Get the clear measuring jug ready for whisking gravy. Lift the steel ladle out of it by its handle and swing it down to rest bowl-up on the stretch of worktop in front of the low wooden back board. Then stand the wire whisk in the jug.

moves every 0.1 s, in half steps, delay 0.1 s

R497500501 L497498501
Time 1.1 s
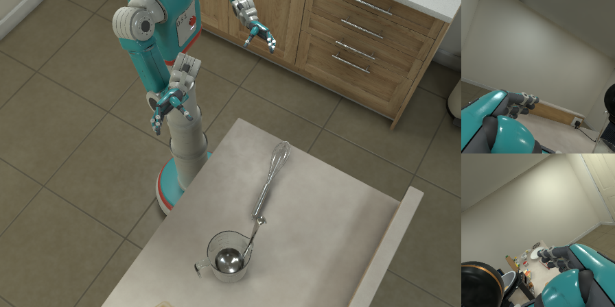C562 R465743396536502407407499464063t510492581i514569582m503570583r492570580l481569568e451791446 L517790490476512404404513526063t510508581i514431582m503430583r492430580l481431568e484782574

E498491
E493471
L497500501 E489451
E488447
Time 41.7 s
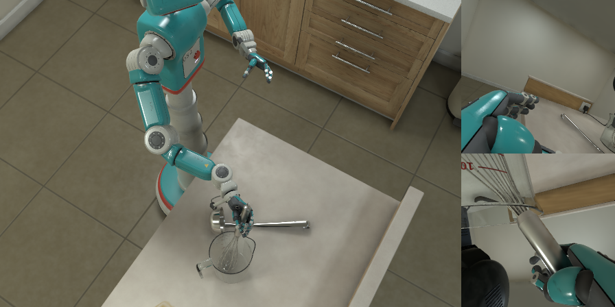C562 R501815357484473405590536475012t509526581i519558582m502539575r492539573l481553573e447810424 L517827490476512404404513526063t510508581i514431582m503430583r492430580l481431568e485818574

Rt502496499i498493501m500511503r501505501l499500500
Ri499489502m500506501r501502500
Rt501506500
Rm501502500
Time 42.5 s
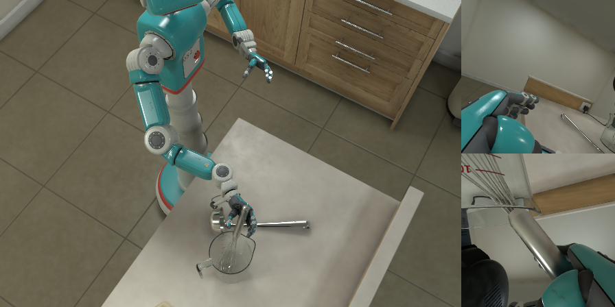C562 R502815358484473405590536474048t509502582i514560582m503560583r492559580l482560572e447810424 L517827490476512404404513526063t510508581i514431582m503430583r492430580l481431568e485818574

R508508567
R513508582498500499500
R516504594
R516500599
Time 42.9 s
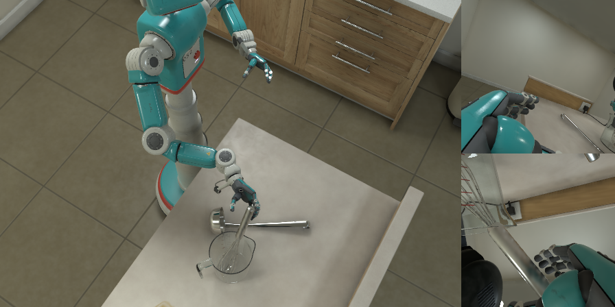C562 R504817373484472405590536474048t510502582i514560582m503560583r492559580l482560572e444814427 L517827490476512404404513526063t510508581i514431582m503430583r492430580l481431568e485818574

R515496596
R511494581
R508496558
R503498534
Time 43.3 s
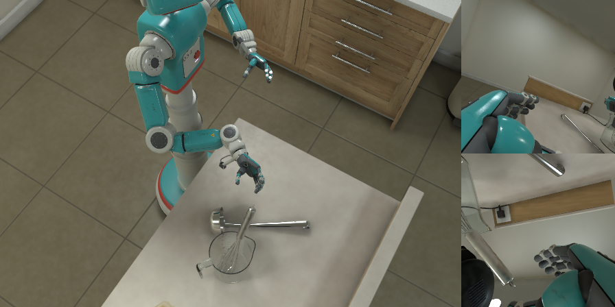C562 R508817391484472405590536474048t510502582i514560582m503560583r492559580l482560572e445820431 L517827490476512404404513526063t510508581i514431582m503430583r492430580l481431568e485818574

R500498515
hold
hold
hold
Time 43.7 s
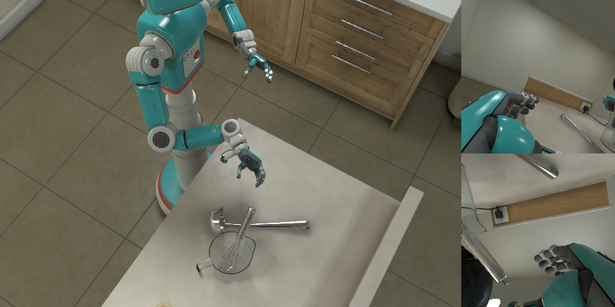C562 R508817394484472405590536474048t510502582i514560582m503560583r492559580l482560572e446821433 L517827490476512404404513526063t510508581i514431582m503430583r492430580l481431568e485818574

hold
hold
R498500499
hold
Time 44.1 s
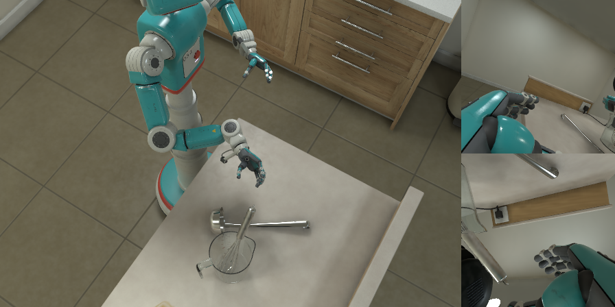C562 R508817394484472405590536474048t510502582i514560582m503560583r492559580l482560572e446821433 L517827490476512404404513526063t510508581i514431582m503430583r492430580l481431568e485818574

hold
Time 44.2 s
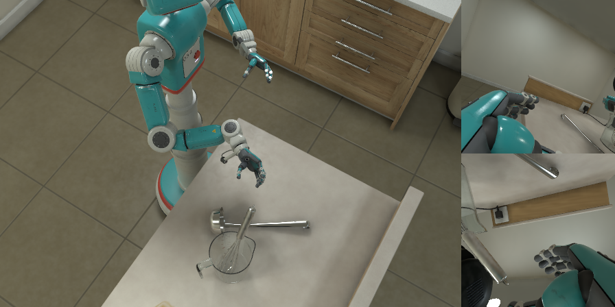C562 R508817394484472405590536474048t510502582i514560582m503560583r492559580l482560572e446821433 L517827490476512404404513526063t510508581i514431582m503430583r492430580l481431568e485818574

hold
hold
hold
hold
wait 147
done
